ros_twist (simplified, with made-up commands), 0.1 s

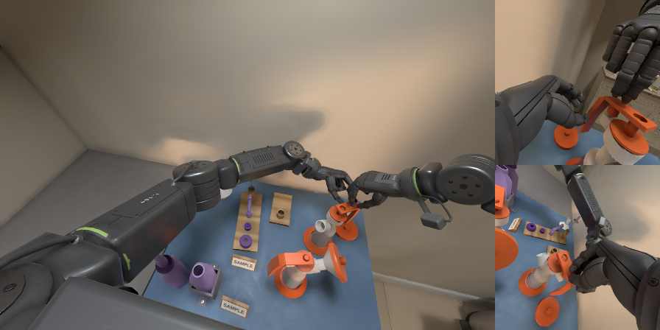R 432 -188 233, -1 2 -100, 46 89 2, 3, tips 13 31 104, 20 46 105, 5 46 105, -8 33 55, -18 33 50. L 480 -188 173, -70 -55 -47, -57 82 -10, 20, tips 13 -23 105, 20 -55 105, 6 -55 105, -8 -34 55, -18 -33 50. Base. Camera 130 16 660, 63 16 -76, 24 -97 0

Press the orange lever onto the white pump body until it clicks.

right_twist: {linear: {x: -0.002, y: 0.010, z: -0.011}, angular: {x: 0.00, y: 0.00, z: 0.00}}
right_gripper: {position: 0.003}
right_thumb: {thumb_x: 0.000, thumb_y: 0.000, thumb_z: 0.000}
right_index: {index_x: 0.000, index_y: 0.000, index_z: 0.000}
right_middle: {middle_x: 0.010, middle_y: 0.005, middle_z: -0.001}
right_ring: {ring_x: 0.000, ring_y: 0.000, ring_z: 0.000}
right_little: {little_x: 0.000, little_y: 0.000, little_z: 0.000}
left_twist: {linear: {x: 0.000, y: 0.000, z: 0.000}, angular: {x: 0.00, y: 0.00, z: 0.00}}
left_gripper: {position: 0.020}
left_thumb: {thumb_x: 0.000, thumb_y: 0.000, thumb_z: 0.000}
left_index: {index_x: 0.000, index_y: 0.000, index_z: 0.000}
left_middle: {middle_x: 0.000, middle_y: 0.000, middle_z: 0.000}
left_ring: {ring_x: 0.000, ring_y: 0.000, ring_z: 0.000}
left_little: {little_x: 0.000, little_y: 0.000, little_z: 0.000}
cmd_vel: {linear: {x: 0.000, y: 0.000}, angular: {z: 0.00}}
